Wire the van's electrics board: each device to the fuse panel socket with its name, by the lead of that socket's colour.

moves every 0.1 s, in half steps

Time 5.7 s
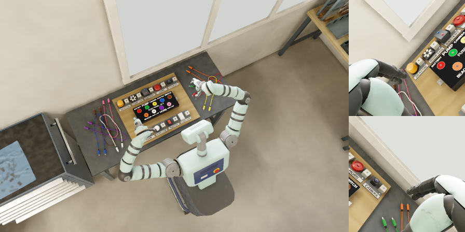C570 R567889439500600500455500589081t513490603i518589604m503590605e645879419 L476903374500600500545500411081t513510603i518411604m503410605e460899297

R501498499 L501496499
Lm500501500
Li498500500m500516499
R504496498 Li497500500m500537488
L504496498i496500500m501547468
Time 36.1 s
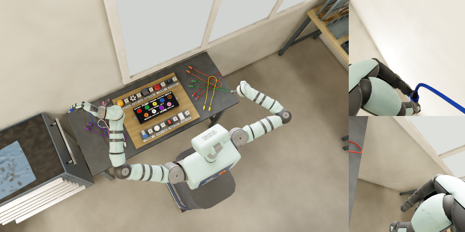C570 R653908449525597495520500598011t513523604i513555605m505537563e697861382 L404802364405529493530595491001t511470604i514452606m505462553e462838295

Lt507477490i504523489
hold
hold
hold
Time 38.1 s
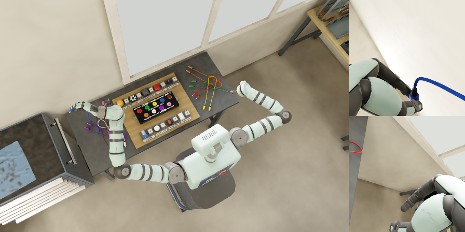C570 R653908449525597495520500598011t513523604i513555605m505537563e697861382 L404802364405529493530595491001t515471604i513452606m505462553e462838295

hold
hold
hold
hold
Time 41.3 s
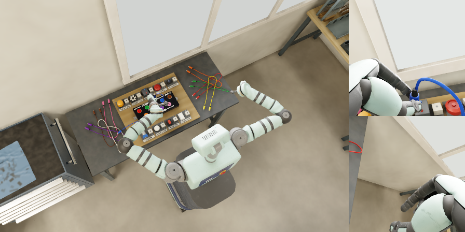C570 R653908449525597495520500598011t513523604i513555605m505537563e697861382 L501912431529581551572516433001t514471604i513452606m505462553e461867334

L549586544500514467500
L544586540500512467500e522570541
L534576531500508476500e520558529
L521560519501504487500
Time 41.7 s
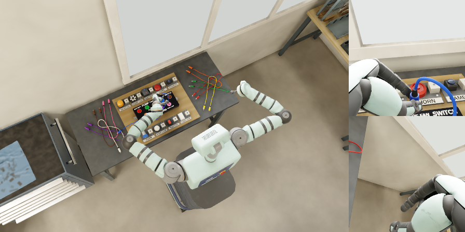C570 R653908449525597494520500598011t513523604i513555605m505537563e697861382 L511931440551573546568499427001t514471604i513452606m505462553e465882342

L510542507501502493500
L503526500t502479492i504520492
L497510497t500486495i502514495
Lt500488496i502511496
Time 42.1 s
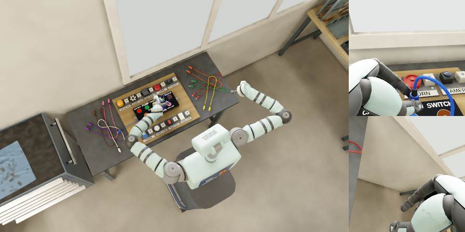C570 R653908449525597495520500598011t513523604i513555605m505537563e697860382 L513938441553571546567497426001t514470604i513451606m505462553e467888343

Li502513496
hold
hold
L500496497
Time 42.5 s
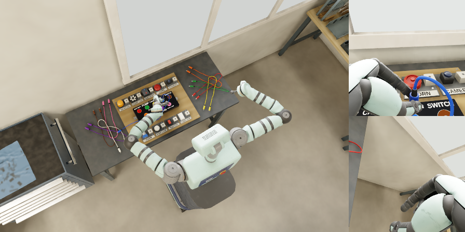C570 R653908449525597494520500598011t513523604i513555605m505537563e697860382 L513938441553571546567497426002t513470604i513450607m505462553e467888343

hold
L498496496
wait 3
L499508499501500499500
L499522499504500498500
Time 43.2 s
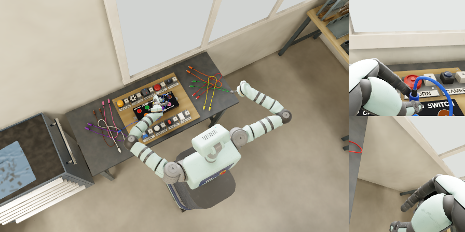C570 R653908449525597495520500598011t513523604i513555605m505537563e697860382 L513938441554571546567497426002t513470604i513450607m505462553e467888343

L499532499507500501500
L499534499507500501500
L499526499
L500516500503500500500
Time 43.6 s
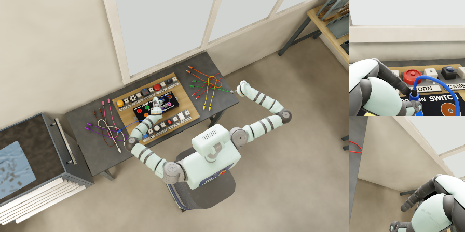C570 R653908449525597494520500598011t513523604i513555605m505537563e697860382 L512945442554569549567500426002t513470604i513450607m505462553e467896342

L501512499
L500508497e502502504
L498506496
L498506496
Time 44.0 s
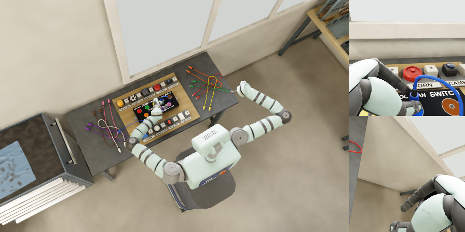C570 R653908449525597494520500598011t513523604i513555605m505537563e697861382 L513948442554569549567501426002t513470604i513450607m505462553e468898342

hold
Lt500488496i503515494
L500500497t500486495i503517493
Lt500483494i503519492
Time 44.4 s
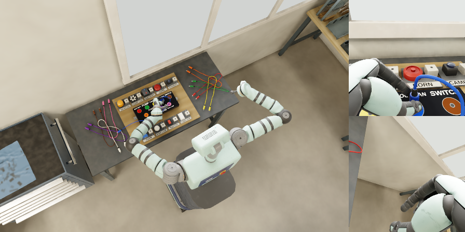C570 R653908449525597495520500598011t513523604i513555605m505537563e697861382 L513949442554569549567501426001t514471604i514451606m505462553e468898342

Lt501481492i504521491
Lt501479492i502523490
Lt503486495i499516494
Lt505483494i503518493
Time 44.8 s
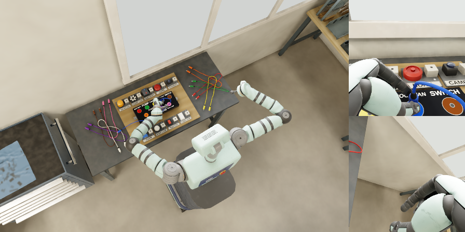C570 R653908449525597495520500598011t513523604i513555605m505537563e697861382 L513949442554569549567501426001t511470604i515451606m505462553e468898342

hold
Lt503488496i495513495
Lt507491497i491511495
Lt505494498i493510495
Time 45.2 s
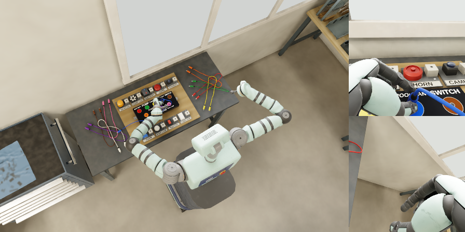C570 R653908449525597495520500598011t513523604i513555605m505537563e697861382 L513949442554569549567501426000t508469603i517452607m505462553e468898342

Lt506490497i499515494
Lt505486495i500516493
Lt505483494i501518492
Lt506481493i503520491
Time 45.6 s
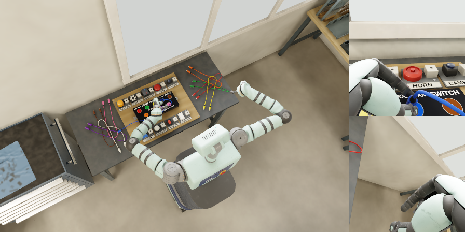C570 R653908449525597495520500598011t513523604i513555605m505537563e697861382 L513949442553569549567501426001t506471604i514453605m505462553e468898342

Lt507478492i504521490
Lt507476490i502521489
hold
Lt509477491i503521489
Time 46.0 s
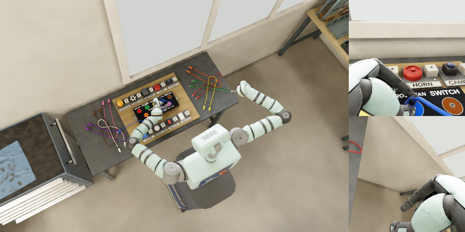C570 R653908449525597495520500598011t513523604i513555605m505537563e697861382 L513949442553569549567501426000t502470602i515456605m505462553e468898342

Lt510482495i502517492
L500498497t509490498i501511496
L500498497t513493499i500507497
L500500497
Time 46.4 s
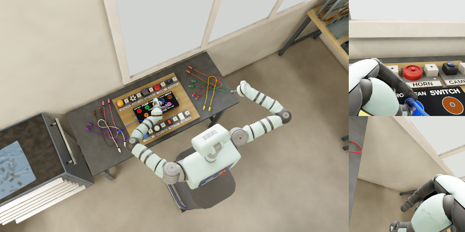C570 R653908449525597495520500598011t513523604i513555605m505537563e697861382 L513949442554569549567501426000t500469602i515457605m505462553e468899342

L500504494t513491499
L500506494t512489498i501509496
L498506496t512486496i502511495
L498508496t512483495i502513494
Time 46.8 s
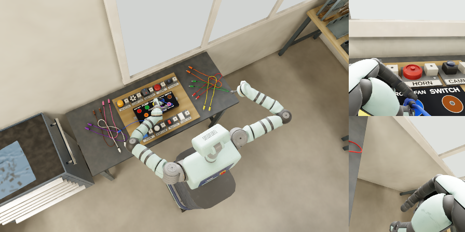C570 R653908449525597495520500598011t513523604i513555605m505537563e697861382 L513950442554569549567501426000t502471603i515458604m505462553e468900342

L498508496t512481494i501514493
L498506496t512480494i501516492
L497508497t513478492i502517490
Li502517491
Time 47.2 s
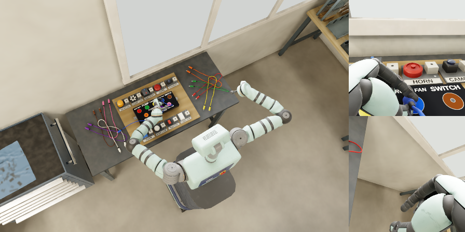C570 R653908449525597495520500598011t513523604i513555605m505537563e697861382 L513951441553569549567501426000t500467602i516460603m505462553e468901341

hold
hold
hold
hold
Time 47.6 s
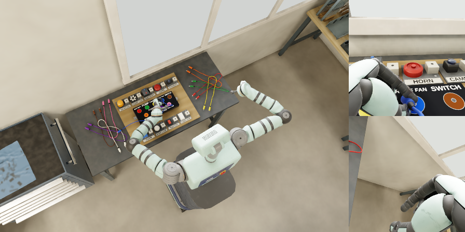C570 R653908449525597495520500598011t513523604i513555605m505537563e697861382 L513951441553569549567501426000t499466601i515460603m505462553e468901342

hold
hold
L501500496t516482494
L501498496t514490498i501507496m500500502
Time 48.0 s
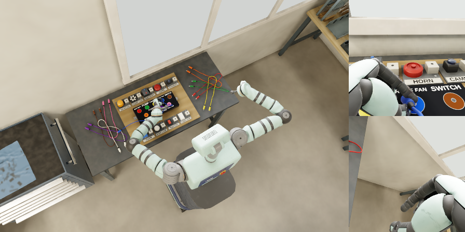C570 R653908449525597495520500598011t513523604i513555605m505537563e697861382 L513951441553569549567501426000t498466601i515460603m505462553e468901342

L501498496t512503502i499493501m500501504
Lt510511503i498483502m500501508
Lt511512503i498483502m500501505
L500496497t509510502i498487501
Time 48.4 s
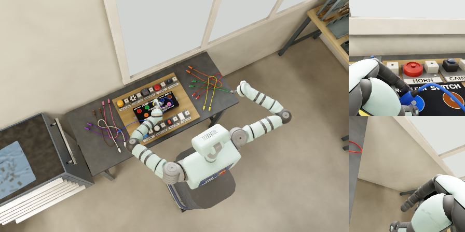C570 R653908449525597494520500598011t513523604i513555605m505537563e697861382 L513951441553569549567501426007t508475604i513446605m505464559e468901341

L498492496t505505501i499496500m500500502
L495486493
L492478490i500501500m500500502
L491472489t500499500m500500502
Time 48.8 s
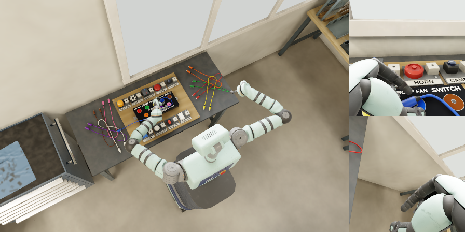C570 R653908449525597495520500598011t513523604i513555605m505537563e697861382 L512949440553569549567501426014t513480605i512442605m505464561e467899340

L489468488t500499500
L489468488
L491470489
L491474489
